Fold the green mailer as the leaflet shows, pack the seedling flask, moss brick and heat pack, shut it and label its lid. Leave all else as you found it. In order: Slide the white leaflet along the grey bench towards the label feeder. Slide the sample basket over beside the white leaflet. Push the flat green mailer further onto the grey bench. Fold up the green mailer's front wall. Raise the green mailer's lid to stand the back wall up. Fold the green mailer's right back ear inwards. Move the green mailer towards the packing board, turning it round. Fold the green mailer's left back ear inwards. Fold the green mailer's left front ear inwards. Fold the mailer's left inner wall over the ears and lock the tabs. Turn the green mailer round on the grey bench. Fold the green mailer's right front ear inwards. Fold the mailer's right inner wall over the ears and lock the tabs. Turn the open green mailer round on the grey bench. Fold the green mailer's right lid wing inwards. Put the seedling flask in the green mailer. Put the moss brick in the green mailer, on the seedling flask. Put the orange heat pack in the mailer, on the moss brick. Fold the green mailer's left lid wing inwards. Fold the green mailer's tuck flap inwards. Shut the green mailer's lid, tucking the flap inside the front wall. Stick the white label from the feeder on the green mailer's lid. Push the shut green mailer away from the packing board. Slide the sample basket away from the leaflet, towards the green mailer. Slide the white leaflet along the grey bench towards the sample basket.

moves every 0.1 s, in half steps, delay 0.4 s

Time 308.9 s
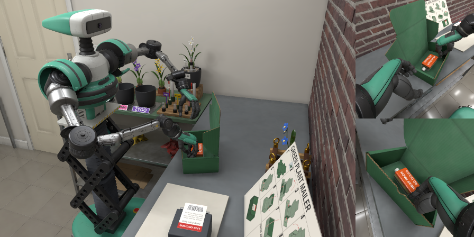C527 R507685529501600501595499533000t515550615i524550626m504543623r487551621l472553609e413633475 L509663585479590463417504556051t515486625i521420626m504420625r488419621l472417610e463604692

R467490504500514500500t502499502i498509499m501504499
R481500502500508500500i498507498m501502499
Rt501501501
R500500500t501500502m501500500
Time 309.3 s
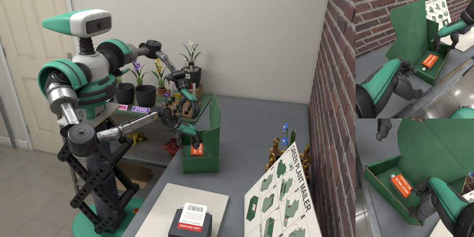C527 R507673529502600501596498529043t511517620i525574630m502574627r488573622l472575610e413629473 L509663585479590463417504556051t515486625i521420626m504420625r488419621l472417610e462604692

Ri499498498
hold
hold
Rt501501500
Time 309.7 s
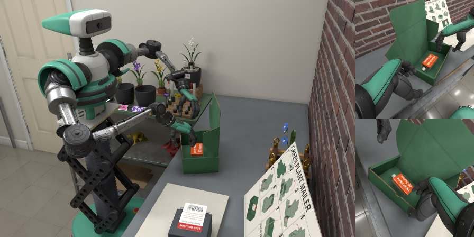C527 R502672530503600501597497523049t513515622i522580628m503578626r487578621l472580609e410630471 L509663585479590463417504556051t515486625i521420626m504420625r488419621l472417610e462604692

Rt501501501i500500499m500500499
hold
hold
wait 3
R498516501
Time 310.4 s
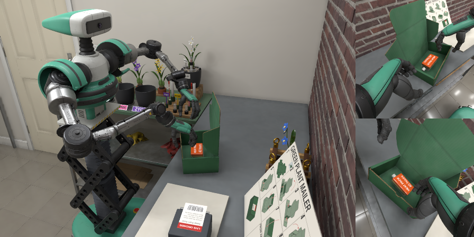C527 R502672530502600501597498523047t515516624i521578625m504578625r487578621l472580609e411630471 L509663585479590463417504556051t515486625i521420626m504420625r488419621l472417610e462604692

R497532500
R499542498
R499540498
R499538498
R499536498
R499524498
hold
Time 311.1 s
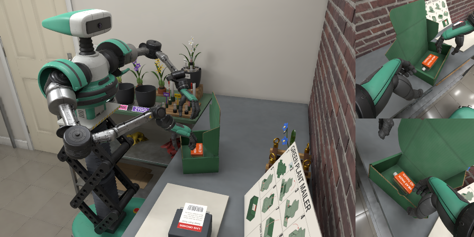C527 R502677530502600501597498523047t515516624i521578625m504578625r487578621l472580609e410631472 L509663585479590463417504556051t515486625i521420626m504420625r488419621l472417610e462604692

hold
hold
hold
hold
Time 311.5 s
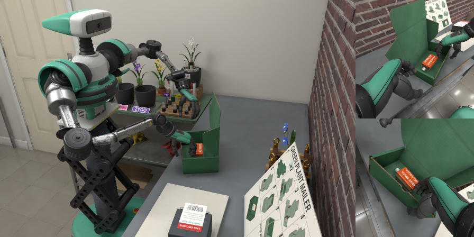C527 R502684529502600501597498523047t515516624i521578625m504578625r487578621l472580609e409634473 L509663585479590463417504556051t515486625i521420626m504420625r488419621l472417610e462604692

R500500503
hold
hold
R500498500
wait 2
Rt500505500i500495500m500496500r500495500l500495500
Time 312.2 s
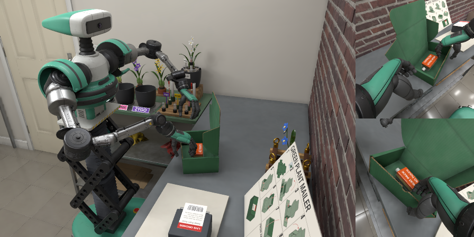C527 R502684530502600501597498523047t515516624i521578625m504578625r487578621l472580609e409634473 L509663585479590463417504556051t515486625i521420626m504420625r488419621l472417610e462604692

hold
Rt500505500i500495500m500496500r500495500l500495500
Rt500504500i500495500m500496500r500495500l500495500
Rt500504500i500495500m500496500r500495500l500495500
Rt500504500i500495500m500496500r500495500l500495500
Rt500505500i500495500m500496501r500495500l500495500
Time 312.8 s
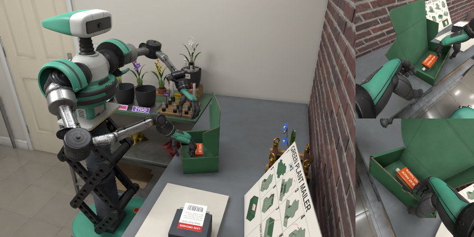C527 R502684530502600501597498523039t515520624i521574625m504574625r487574621l472575609e409634473 L509663585479590463417504556051t515486625i521420626m504420625r488419621l472417610e462604692

Rt500505500i500495500m500496501r500495500l500495500
Rt500505500i500495500m500495500r500495500l501495500
Rt500505500i500495500m500494500r500495500l501494500
Rt500505500i500494500m500494500r500495500l500495500
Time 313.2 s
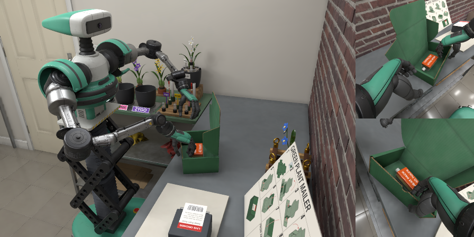C527 R502684530502600501597498523029t515524625i521568625m504570625r487568621l472569609e409634473 L509663585479590463417504556051t515486625i521420626m504420625r488419621l472417610e462604692

Rt500505500i500494500m500494500r500495500l500495500
Rt500500499i500494500m500494500r500495500l500495500
Rt500499500i500494500m500494500r500495500l500495500
Rt500499500i500494500m500494500r500495500l500495500
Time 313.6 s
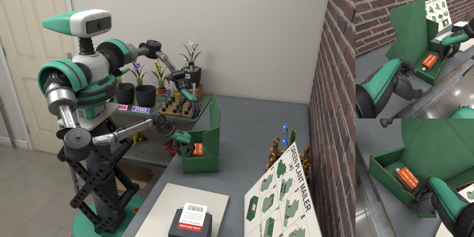C527 R502684530502600501597498523017t515530625i521561626m504563626r487562622l473562609e409634473 L509663585479590463417504556051t515486625i521420626m504420625r488419621l472417610e462604692

Rm500494499r500495500l500496500
Rt501507498i499496498m500498498
Rt502522493i498489495m500495497
Rt500504499i500498499m500499500r500498500l500498500
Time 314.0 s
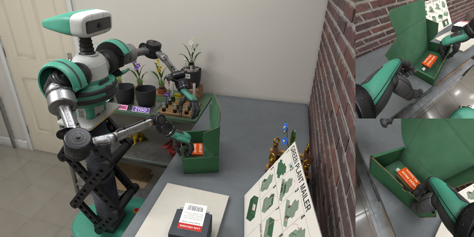C527 R502684530502600501597498523009t515531624i522554626m504556626r487555622l472556609e409634473 L509663585479590463417504556051t515486625i521420626m504420625r488419621l472417610e462604692

Rt502517494i499488496m500496499r500496500l500496500
Rt504530486i499479490m501493497
Rt505538479i498474486m501491495
hold
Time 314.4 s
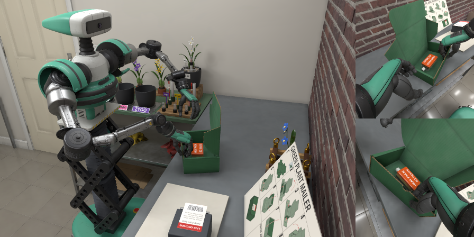C527 R502684530502600501597498523000t515536623i520551625m504550623r487551622l472553609e409634473 L509663585479590463417504556051t515486625i521420626m504420625r488419621l472417610e463604692

R500500500t505538478i498473485m501491495
R500506500t505537479
R500510500m499490495e502496499
R498510501
hold
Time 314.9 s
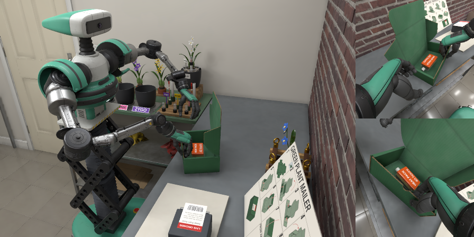C527 R502684530502600501597497523000t516538623i520550626m504549623r487547622l472549609e409634473 L509663585479590463417504556051t515486625i521420626m504420625r488419621l472417610e463604692

hold
L509500505494502502500
L517500512488502504500
L524500517484490505500
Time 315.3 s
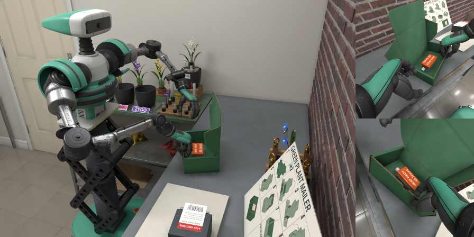C527 R502684530503600501597497523000t517538623i521550625m508548624r487547622l472549609e409633473 L509663585479590463417504556051t515486625i521420626m504420625r488419621l472417610e463604692

L524502517479476506500
L523502515478470508500
Rm497489494 L521502516476468509500
L523502515476468509500
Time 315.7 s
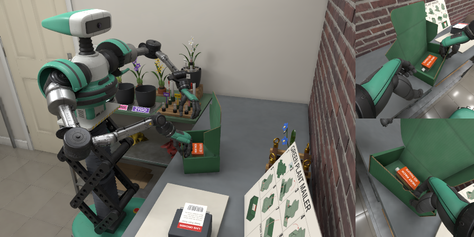C527 R502684530503600501597497523000t517538623i521550625m508548624r487547622l472549609e409633473 L510663586478589461418504557051t515486625i521420626m504420625r488419621l472417610e462604692

L523502515479468509500
L527504514479468509500
L536504512478470511500
L563508511476474512500
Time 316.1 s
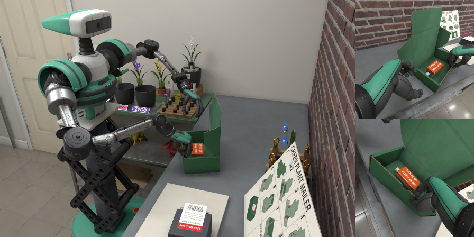C527 R502684530503600501597497523000t516538623i521550625m507548624r487547622l472549609e409633473 L515663589482580443408508540051t515486625i521420626m504420625r488419621l472417610e458604695

L586510507476482512500
L578508504482490507500
L552504501490496503500
L533502499
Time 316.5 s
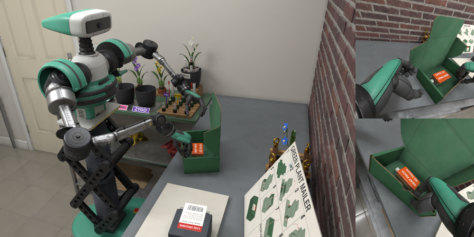C527 R502684530503600501597497523000t516538623i521550625m507548624r487547622l472549609e409633473 L521663591492570429402506517051t515486625i521420626m504420625r488419621l472417610e456605696

L530502499497500503500
L527504496495500504500e538462474
L533502502e543446465
L536502506498500501500e539446463
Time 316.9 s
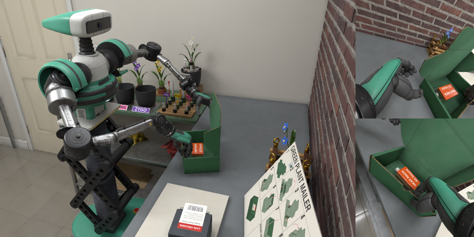C527 R502684530503600501597497523000t516538623i521550625m507548624r487547622l472549609e409633473 L535665592494559420400502509051t515486625i521420626m504420625r488419621l472417610e462607692

L538504502498502501500e541452456
L550506482498512501500e559454426
L556508462500522500500e565470403
L532502441503526500500e548488422
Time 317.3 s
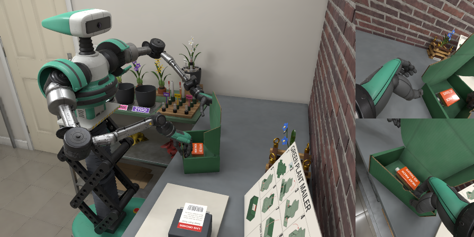C527 R502684530503600501597497523000t516538623i521550625m507548624r487547622l472549609e409633473 L540665591493557418400500509051t515486625i521420626m504420625r488419621l472417610e469600687

L489502439501518502500e520512468
L449506459501504502500e484534531
L430500480498494501500
L440490480499488498500t500502500
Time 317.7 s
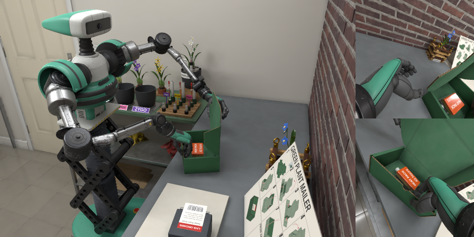C527 R502684530503600500597497523000t516538623i521550625m507548624r487547622l472549609e409634473 L550666588486556418401501517051t515486625i521420626m504420625r488419621l472417610e480591673

L453490468499488498500t502504500
L464488462500488500500t504506500e465578533
L476478455500482503500t505506500e473578517
L490460446498472501500t506507500e486566499
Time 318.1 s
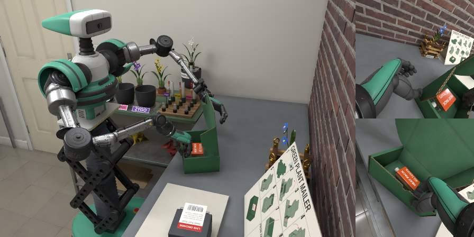C527 R502684530503600501597497523000t516537623i521549625m507548624r487547622l472549609e409633473 L543666579481556419403500523049t513484624i521420626m504420625r488419621l472417610e479596674

Ri497474486m499489493 L499456442498470501500t506505501e502554480
L505460439499474498500e515540467
L504478451499482498500t505500501e516528469
Rm501493496 Lt504498500
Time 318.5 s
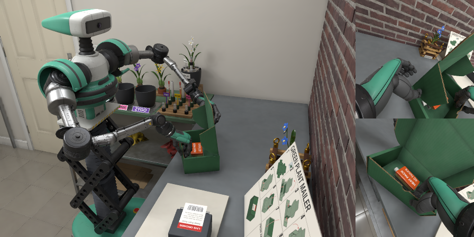C527 R502684530503600501597497523000t516537623i521549625m507548624r487547622l472549609e409633473 L535663573489557418401500514051t512486624i521420626m504420625r488419621l472417610e472610682

Rt505537480m502494497 Lt502497500
L502500499t501496500
Rm501493496 Lt501496500
Rt504537480m500491494 Lt500496500
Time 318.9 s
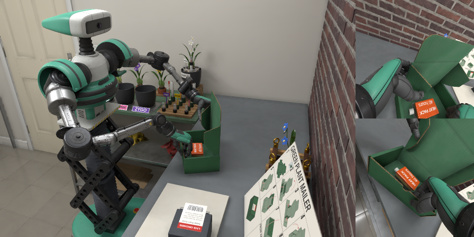C527 R502684530503600501597497523000t516537623i521550625m503548624r487547622l472549609e409633473 L536657563502556417400501498056t516491625i521420626m504420625r488419621l472417610e474618677

Lt500496500
Rm501493496 L499500498t499497500
Rm502495497 L496500498
hold
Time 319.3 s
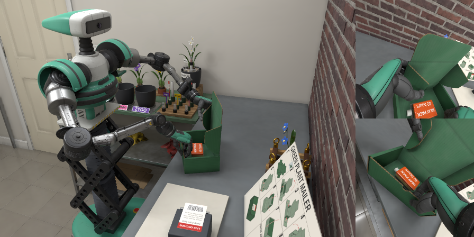C527 R502684530503600501597497523000t516538623i521550625m505548624r487547622l472549609e409633473 L536656562504556417400501495054t517489625i521420626m504420625r488419621l472417610e474619676

hold
Ri496473485m501492496 Lt500499499
Lt499499499
Li500501500l500499500
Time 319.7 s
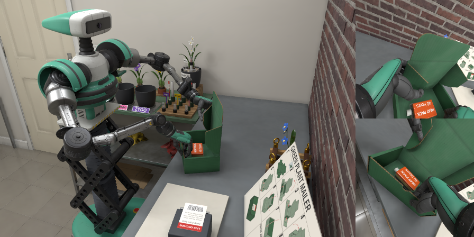C527 R502684530503600501597497523000t516538623i521550625m503548624r487547622l472549609e409633473 L536656561504556417400501495051t516486625i521420626m504420625r488419621l472417610e474619676

Lt499500500i500505500m500505500r500505500l500504500
Rm502494496
Li500505500m500505500r500505500
Li500506500m500505500r500505500l500504500
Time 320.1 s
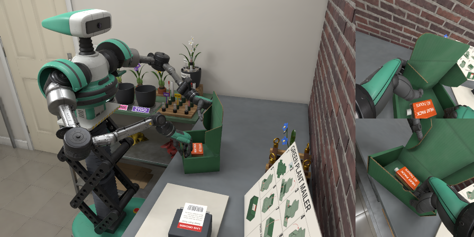C527 R502684530503600501597497523000t516538623i522550625m503548624r487547622l472549609e409633473 L535656561504556417400501495051t516486624i521420626m504420625r488419621l472417610e474619676

Rt503536480m501492496 Lm499505500r500505500
Li500500499m499505500r500505500l500504500
Li500502499m499500500r500506500l500505500
Rm502494497 Lt502479498i500511498m500503499l500507500
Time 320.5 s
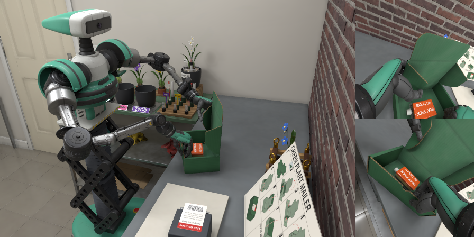C527 R502684530503600501597497523000t516538623i522550625m503548624r487547622l472549609e409633473 L535656561504556417400501495047t515487624i521425626m505425625r488424621l472421610e474619676

L500500500t503463491i500519495m501508497r500504499
Lt505456485i499523493m501511496r500506498
Lt503471488i499520492r500505499
Rm502493496r500499500 Lt502482493i499522492m500511498l500505500
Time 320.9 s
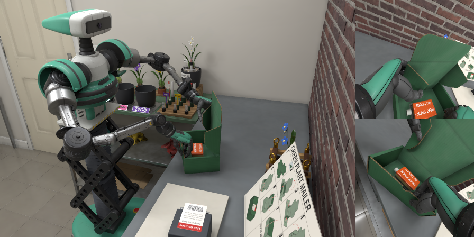C527 R502684530503600501597497523000t516538623i522550625m502548624r487547622l472549609e409633473 L536656561505556417400501495045t514488624i521427625m504428625r488430622l472426610e474619676

Lt501490496i500521493m500508499l500509500
Lt501492498i501519494r500501500l500509500
Rt503536481m501492495 Lt502487495i502519492m500507498r500502500l501506500
Rm501491495r502494497 Lt501487496i500516494m500505499
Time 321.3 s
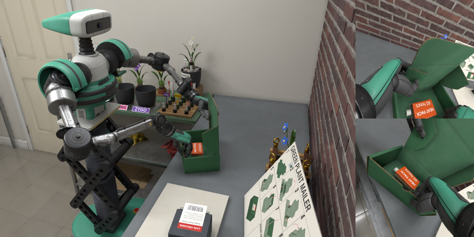C527 R502684530503600501597497523000t516538623i522550625m503548624r487547622l472549609e409633473 L535656561504556417400501495005t517458618i520440623m504437622r488435620l472431610e474619676

Lt501483494i500518494m500506499l500504500
Rt501523490i497483492m502495497r501497498 Lt501490497i501511497m500504499l500502500
Rt500504499i500497499m500499500r499501500 Lt500498499i501502499m500500499r500499500l500499500
Rt500499500i500501500m500501500r499502501l500501500 Lt501500499i501499499m500499499r500498500l500498500
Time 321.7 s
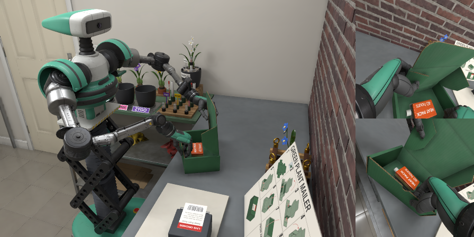C527 R502684530503600501597497523000t516538623i522549625m503548624r487547622l472549609e409633473 L536656562505556417400501495004t515462621i519444623m504442623r488438620l472441610e474619676

Rt500499500i500502501m499502500r499503501l500502500 Lt500501499i499498499m500498499r500497500l500498500
Rt500499499i500502500m500502499r500503500l500503500 Lt500502500i500498499m500498500r500497500l500496500
Rt500498500i499502500m500503500r500503500l500503500 Lt500502500i500498500m500497500r500497500l500496500
Rt500493500i499510499m499510500r500510500l500511500 Lt500509502i500490501m500490501r500492501l501492500
